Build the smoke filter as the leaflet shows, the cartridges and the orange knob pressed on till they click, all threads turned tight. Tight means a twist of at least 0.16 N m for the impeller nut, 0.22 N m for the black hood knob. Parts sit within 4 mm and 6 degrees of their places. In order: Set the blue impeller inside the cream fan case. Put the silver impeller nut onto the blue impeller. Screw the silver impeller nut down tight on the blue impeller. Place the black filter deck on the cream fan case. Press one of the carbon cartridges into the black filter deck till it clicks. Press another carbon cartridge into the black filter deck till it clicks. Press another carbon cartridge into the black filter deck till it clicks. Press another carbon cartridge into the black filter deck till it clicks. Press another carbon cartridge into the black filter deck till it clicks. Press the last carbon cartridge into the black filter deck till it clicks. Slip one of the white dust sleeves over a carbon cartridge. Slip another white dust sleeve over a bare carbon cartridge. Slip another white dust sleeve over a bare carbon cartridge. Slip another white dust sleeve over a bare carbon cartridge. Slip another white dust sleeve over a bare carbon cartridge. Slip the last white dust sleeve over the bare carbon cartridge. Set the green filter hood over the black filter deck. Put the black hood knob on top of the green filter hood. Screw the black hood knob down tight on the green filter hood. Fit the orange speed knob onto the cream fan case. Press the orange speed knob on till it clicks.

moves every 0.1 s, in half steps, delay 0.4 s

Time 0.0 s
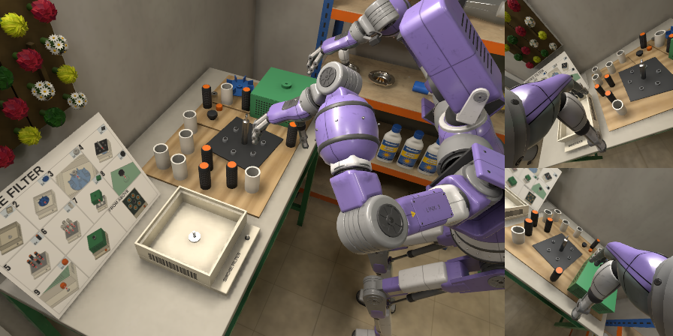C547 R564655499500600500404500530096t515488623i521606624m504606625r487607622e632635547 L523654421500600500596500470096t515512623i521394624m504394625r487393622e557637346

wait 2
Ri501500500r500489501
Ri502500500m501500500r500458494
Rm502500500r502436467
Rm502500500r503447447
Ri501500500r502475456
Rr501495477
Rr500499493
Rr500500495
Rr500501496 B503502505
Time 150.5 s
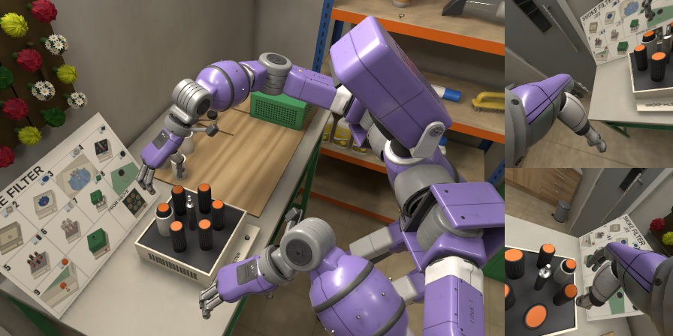C547 R452675407499600500421500438066t515507624i524588625m506587625r490540563e519641477 L498673328500600500599500511096t515512623i521394624m504394625r487393622e574650282

R502512633500502500500e545514562
R501514630
R500518628
R501532618
R502542605501502498500
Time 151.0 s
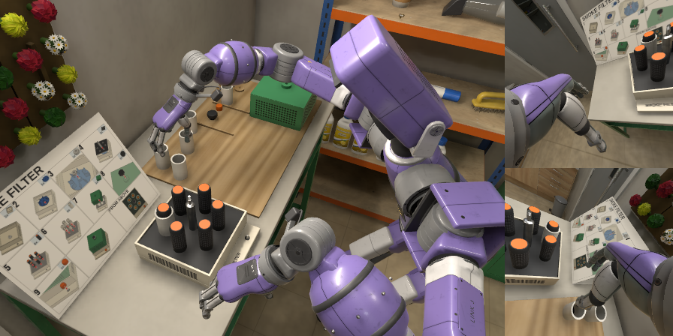C547 R452677446500600500421500439066t515506624i524587626m506588625r490540566e533646501 L498673328500600500599500511096t515512623i521394624m504394625r487393622e574650282

R500550575
R500556551
R499548525
R498534510e505504504
R499518504
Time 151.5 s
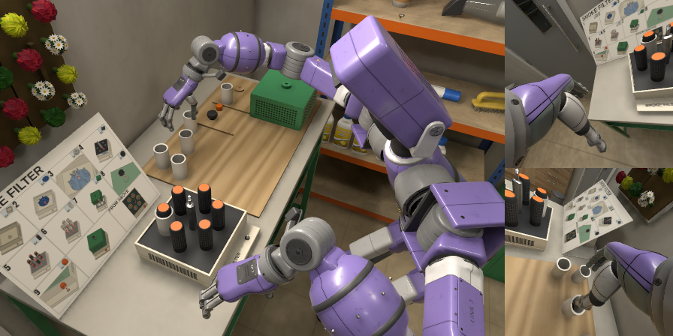C547 R453683474500600500420500440066t515506624i524587626m506588625r490540566e540651509 L498673328500600500599500511096t515512623i521394624m504394625r487393622e574650282

hold
hold
hold
R501514498t500506500i500496500m500495500
R503526499
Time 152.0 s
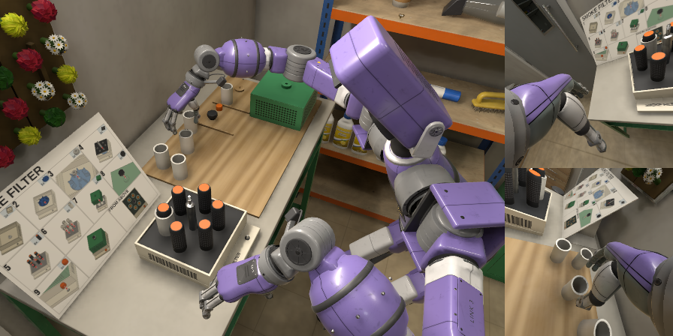C547 R453694481500600500420500440066t515506624i524587626m506588625r490540566e542654511 L498673328500600500599500511096t515512623i521394624m504394625r487393622e574650282

R502532501i500496500
R500530500t500505500i500496500m500495500
R500526500t500504500i500495500m500495500
R500520500t500504500i500495500
R500514500t500504500i500495500m500495500
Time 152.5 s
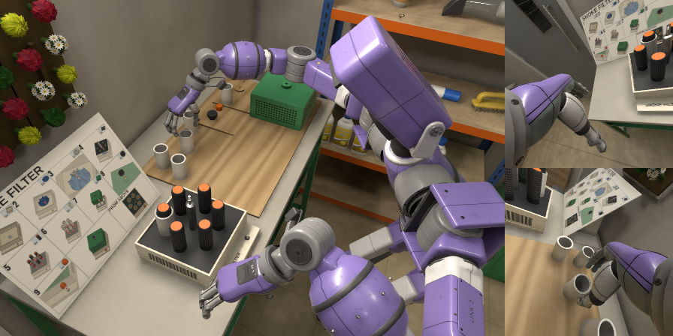C547 R453697481500600500420500440058t515511624i524584626m506583625r490540566e543655512 L498673328500600500599500511096t515512623i521394624m504394625r487393622e574650282

Rt500504500i500495500m500496500
Rt500504500i500494500m500496500
Rt500504500i500494500m500496500
Rt500499500i500499500m500496500
Rm500496500
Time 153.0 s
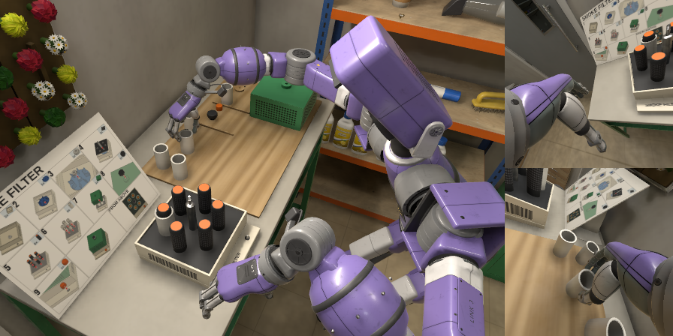C547 R453703481500600500420500440044t515517624i524577626m506576625r490540566e543657512 L498673328500600500599500511096t515512623i521394624m504394625r487393622e574650282

Rt500504500i500497499m501500500
R500498500t501512498i499493499m500498499r500500498
R501484498t501519497i499490498m500495498r500500497
R500468494t502518496m500493497
R502448484t502517497i499489498m500492498r500500497
R503436469r500500497
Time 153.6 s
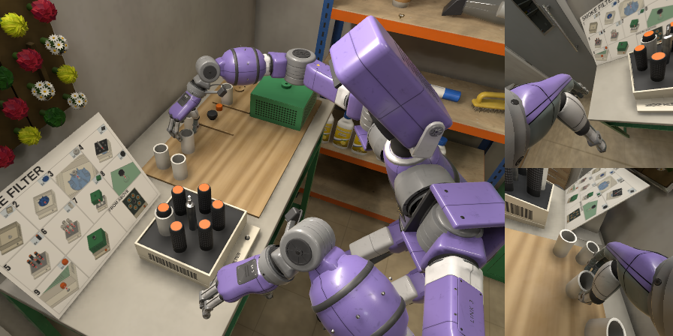C547 R453703481500600500420500440042t515516624i524573626m506572625r490540566e543657512 L498673328500600500599500511096t515512623i521394624m504394625r487393622e574650282

R503426446
R505424423t501517497r500500497e483466483
R508430403e477466476
R510440391r500501497e472470471
R510448380e464472459
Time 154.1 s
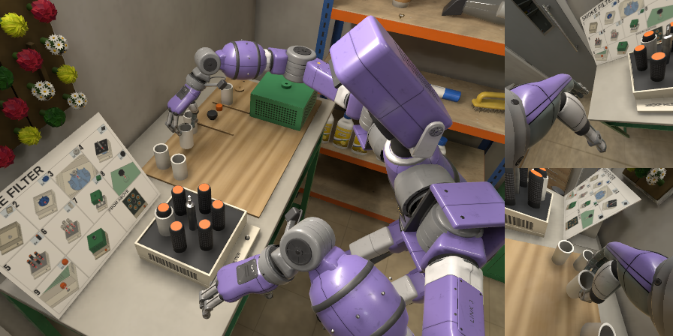C547 R453693478500600500420500440038t515520624i524572625m506572625r490540562e542654511 L498673328500600500599500511096t515512623i521394624m504394625r487393622e574650282

R510452380e462472454
R509456382498502499500t502518496r500501498e463474450
R510454380e460468441
R510454380e464462436
R510454380e463464427
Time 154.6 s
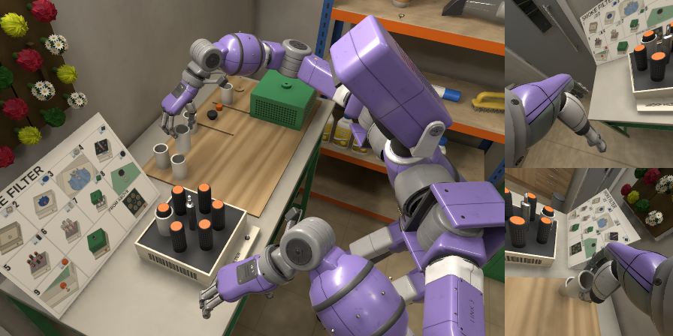C547 R455675452500600501420500440038t515519624i524572625m506572625r490541558e535646504 L498673328500600500599500511096t515512623i521394624m504394625r487393622e574650282

R510456380e466464419
R512454376499500502500
R511456378
R509460382
R509474388
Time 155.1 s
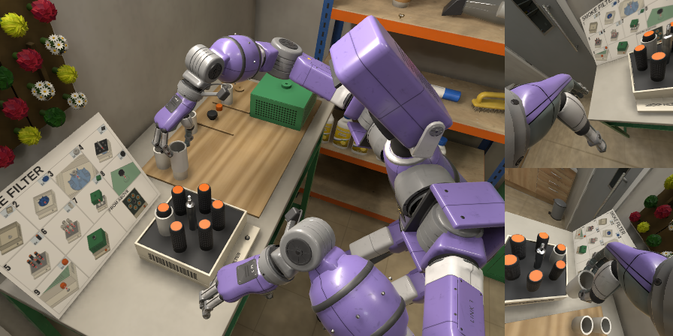C547 R458664421500600500419500441037t515520624i524572626m506572625r490542556e525637488 L498673328500600500599500511096t515512623i521394624m504394625r487393622e574650282

R508492396e491482414
R506514421e495494438
R504532448
R502538473
R502530488
